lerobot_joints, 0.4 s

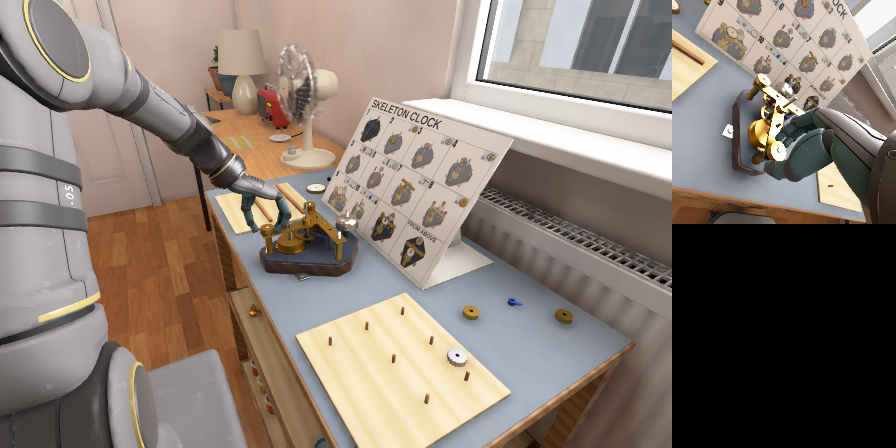R joints -86 27 -22 96 -32 61 103, 316 373 91, 0 -1 -100, 94 -34 0, 29, tips 13 18 104, 20 60 105, 6 60 105. Torso joints 449. Base. Camera 157 -196 428, 41 76 -50, 88 -47 1
{"j1.pos": -86.4, "j2.pos": 26.8, "j3.pos": -21.6, "j4.pos": 96.2, "j5.pos": -31.9, "j6.pos": 60.8, "j7.pos": 103.2, "grip.pos": 36, "thumb_x.pos": 13.1, "thumb_y.pos": 18.2, "thumb_z.pos": 104.3, "index_x.pos": 19.9, "index_y.pos": 59.8, "index_z.pos": 105.4, "middle_x.pos": 5.6, "middle_y.pos": 60.3, "middle_z.pos": 105.0, "t1.pos": 449.4, "forward.pos": 0.0, "left.pos": 0.0, "turn_left.pos": 0.0}

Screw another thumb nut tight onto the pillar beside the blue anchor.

{"j1.pos": -85.6, "j2.pos": 24.0, "j3.pos": -22.1, "j4.pos": 96.7, "j5.pos": -32.2, "j6.pos": 61.6, "j7.pos": 100.7, "grip.pos": 36, "thumb_x.pos": 12.9, "thumb_y.pos": 18.6, "thumb_z.pos": 105.0, "index_x.pos": 19.9, "index_y.pos": 59.7, "index_z.pos": 105.4, "middle_x.pos": 5.4, "middle_y.pos": 60.4, "middle_z.pos": 105.7, "t1.pos": 449.4, "forward.pos": -0.1, "left.pos": -0.1, "turn_left.pos": 0.0}
